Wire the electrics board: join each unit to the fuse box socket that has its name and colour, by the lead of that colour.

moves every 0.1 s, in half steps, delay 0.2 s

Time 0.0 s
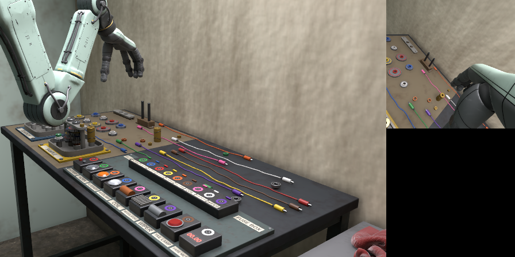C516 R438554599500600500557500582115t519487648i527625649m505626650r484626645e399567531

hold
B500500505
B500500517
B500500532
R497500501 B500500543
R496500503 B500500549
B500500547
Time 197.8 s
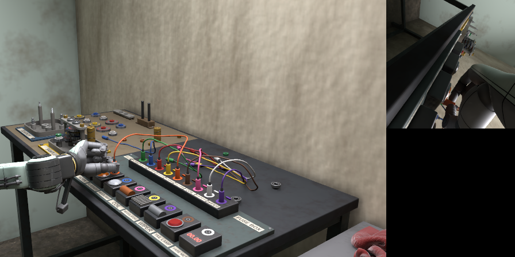C516 R448605523584519551449495586000t522543628i525567631m508554576r487552568e333597488

Ri505477485
hold
hold
R501514498
R501520498
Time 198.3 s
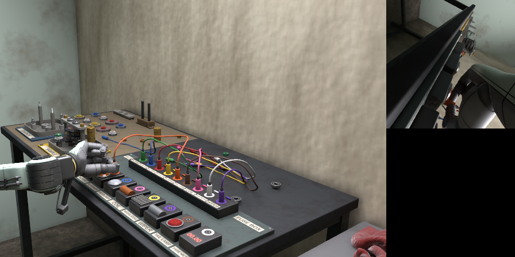C516 R448605523584519551449495586000t522544628i525567631m508554576r487552568e333597489

R503524499
R503522499t504522487
R501524498
R503524499
R503522499
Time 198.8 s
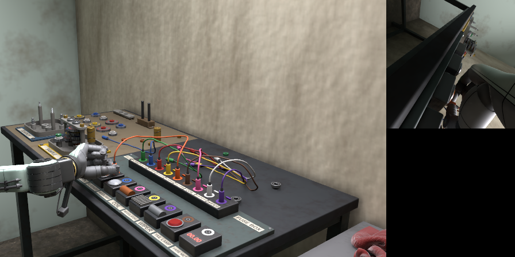C516 R448607523584518551449495586000t520544628i524567631m508554576r487552568e333597489

hold
hold
hold
hold
hold
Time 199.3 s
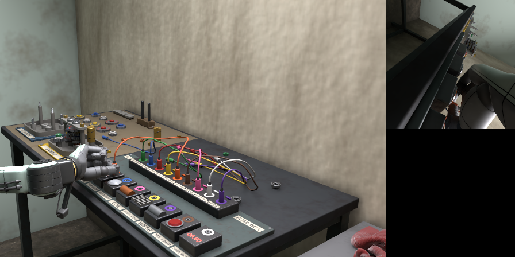C516 R448608523584519551449495586000t518544628i524568631m508554576r487552568e334597489

R503514499t504511494i503487493
R500508500t500500501i500499500
R500506500t500499500i499500500
R502502501i498501500
R504498502t501500499
R501494498t501499500i500501500
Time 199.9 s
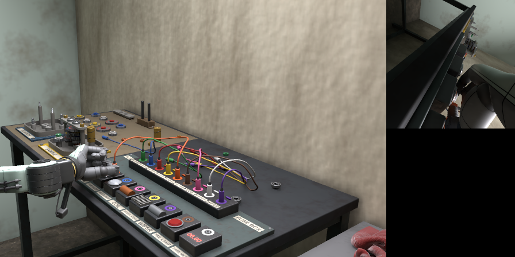C516 R448608523584519550449495586000t517543628i524569632m508554576r487552568e333597489

R487488491t500495500i499505500m500500501
R472482484t502492500i499509498m500499506r500498505
R461478476t503495501i499507499m500498509r500499506
R457476474t504498501i500503500m500498509r500499506
R474484485i500499500m500500507r500499506
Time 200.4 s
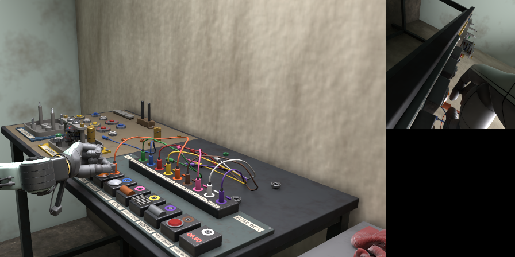C516 R444605520584519550449495586009t519537628i524576630m508553579r487551570e331596491

Rm500501505r500498505
R500500500r500498504
hold
Rr500500501
Rr500500501
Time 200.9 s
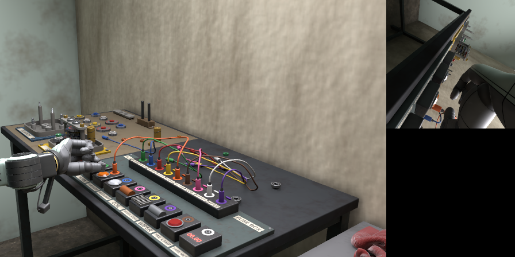C516 R439602518584519551449495586010t522536629i523576630m508552589r487548579e329595497

hold
R501502498
hold
hold
hold
B496500500
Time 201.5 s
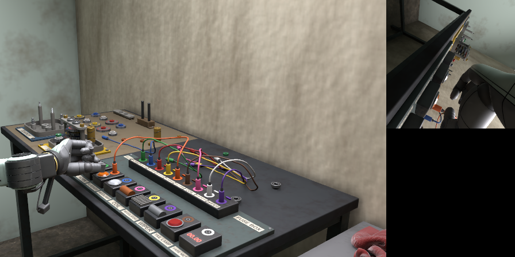C516 R439602517584519551449495586009t522536629i523576630m508552589r487548580e329595497

B485500500
B471500500
B460500500
B457500500
B462500500
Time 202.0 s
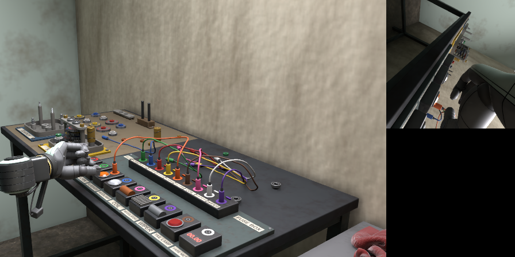C516 R436602510584519550450495586009t522536629i523576630m508552589r487548580e327595491

B473500500
B488500500
hold
hold
R516484513503506508500t501499500i500501500 B499500500
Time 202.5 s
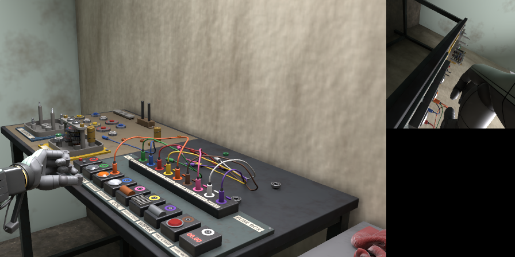C516 R429602495584519551449495586009t522536629i523576630m508552589r487548580e320595476

R531464522504512518500
R541454530505516525500t500499500
R549450536506518528500
R553450542506520528500
R553454542509520527500
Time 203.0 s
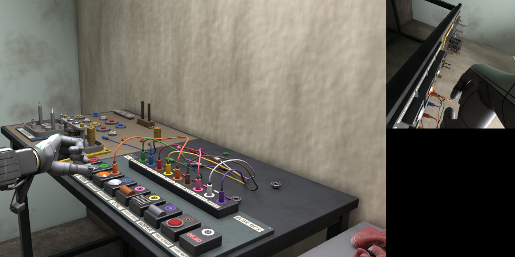C516 R437595500585530543459486590011t522535629i523577630m508553589r487548580e320596468

R554458540510520525500
R557462542507518526500
R562470547507518526500
R567480549508520529500
R568486552510520530500
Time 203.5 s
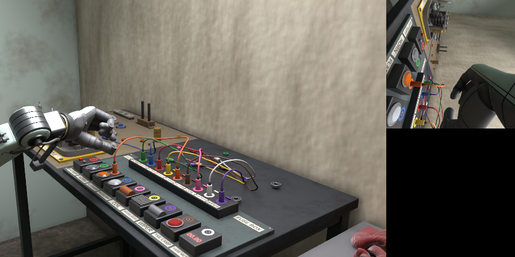C516 R452585511581550530482472594011t522535629i523577630m508553589r487548580e337601456

R570490553510520530500
R571496554508522529500
R571498551508522529500
R570498553508520529500
R571500554507520530500
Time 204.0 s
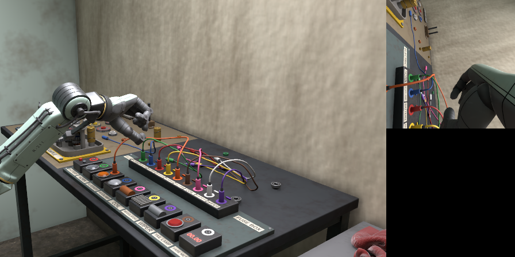C516 R471583525569570519510464593011t522535629i523577630m508553589r487548580e365603461

R572500552509520531500
R571500551510520530500
R570500553508522529500
R570500553507522530500
R570504553507520530500
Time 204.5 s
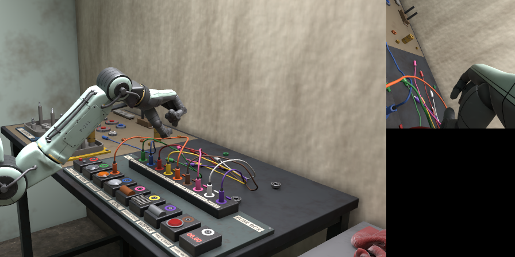C516 R490584539549586514538464585011t522535629i523577630m508553589r487548580e390598473

R570510548508520529500
R568520548508520529500
R567530549508522529500
R562540547508522529500
R557546542508520529500
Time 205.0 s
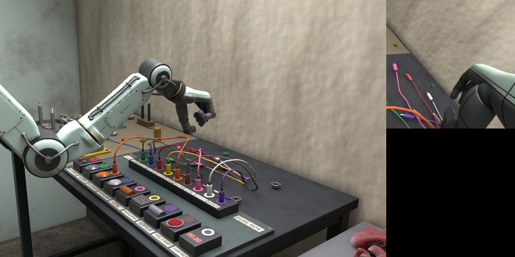C516 R508588553525596512563474573011t522535629i523577630m508553589r487548580e411585485

R552550535507520526500
R546552532508520524500
R539552529506518523500
R535550524507516521500
R530548520506514519500
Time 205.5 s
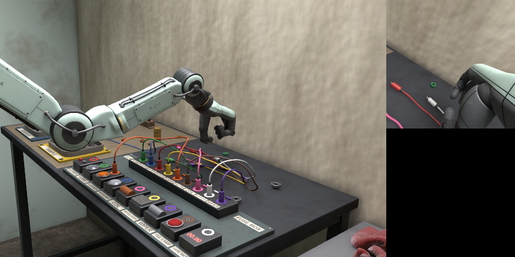C516 R521602564501599516581490558011t522535629i523577630m508553589r487548580e424571493

R522552513504512515500
R513550509504510511500
R507532504
hold
hold
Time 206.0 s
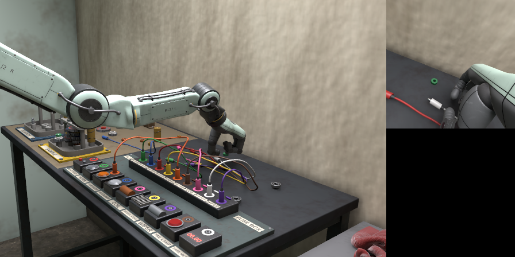C516 R527615569488597521587501549011t522535629i523577630m508553589r487548580e433558498

hold
R492510516496504498500
R485522530493506496500
R484530528493506496500
R489532517
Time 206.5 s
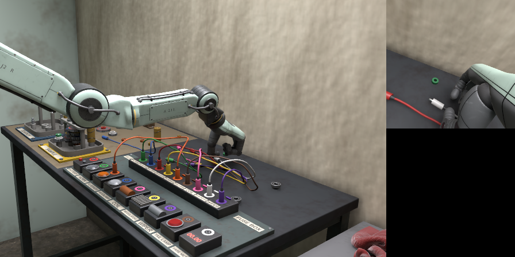C516 R526617571489597520588500547011t522535629i523577630m508553589r487548580e433558499

R496520504498502499500
R500506500
hold
hold
hold
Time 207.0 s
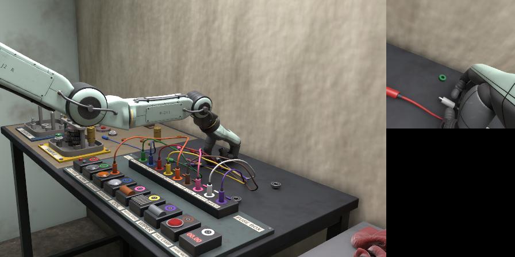C516 R525622573491598517589500545011t522535629i523577630m508553589r487548580e431558502

hold
R500502500t500503500i500497500
R500506500t500505500i500495500
hold
Ri501495500
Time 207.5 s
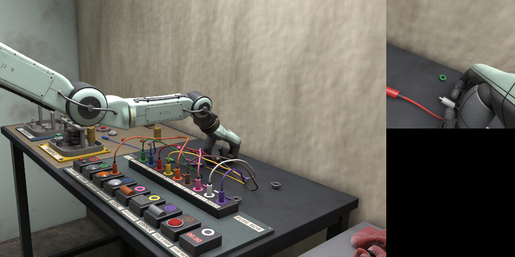C516 R525622574491598517589500545009t522536629i523576631m508553589r487548580e431558502

Ri501495500
Ri501495500
Rt500502500i500495500
Rt500499500i500499500
Rt501506498i501494497m500500498r500500498
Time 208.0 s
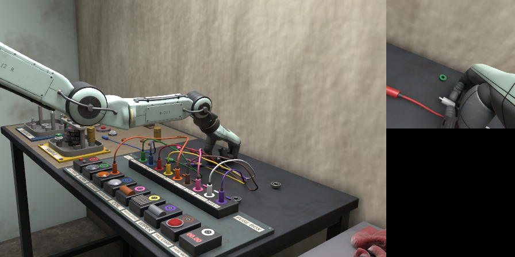C516 R525622574491598517589500545002t522540628i525569631m508553589r487548580e431558502

Rt501513494i502488493m500500496r500500496
Rt502517492i503485491
R500502500t502516493m500500496r500500496
R500500500i503486492m500500496r500500497
R500496500m500500496r500500497
